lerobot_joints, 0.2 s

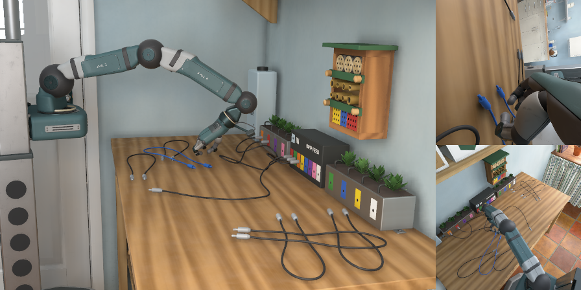R joints 28 67 55 104 131, 514 -224 45, -5 54 -84, -99 -16 -5, 9, tips 18 30 107, 18 64 108, 6 43 74. Torso joints 649. Base. Camera -168 -1844 479, 40 89 -22, 91 -41 2
{"j1.pos": 28.0, "j2.pos": 67.2, "j3.pos": 54.6, "j4.pos": 103.6, "j5.pos": 130.5, "grip.pos": 9, "thumb_x.pos": 17.5, "thumb_y.pos": 29.9, "thumb_z.pos": 106.6, "index_x.pos": 18.0, "index_y.pos": 63.9, "index_z.pos": 107.7, "middle_x.pos": 6.3, "middle_y.pos": 43.3, "middle_z.pos": 74.3, "t1.pos": 648.7, "forward.pos": 0.0, "left.pos": 0.0, "turn_left.pos": 0.0}

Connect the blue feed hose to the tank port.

{"j1.pos": 28.1, "j2.pos": 71.4, "j3.pos": 49.7, "j4.pos": 106.4, "j5.pos": 133.8, "grip.pos": 10, "thumb_x.pos": 17.6, "thumb_y.pos": 29.8, "thumb_z.pos": 107.0, "index_x.pos": 18.0, "index_y.pos": 64.8, "index_z.pos": 108.1, "middle_x.pos": 6.3, "middle_y.pos": 43.4, "middle_z.pos": 74.8, "t1.pos": 648.8, "forward.pos": 0.0, "left.pos": 0.0, "turn_left.pos": 0.0}
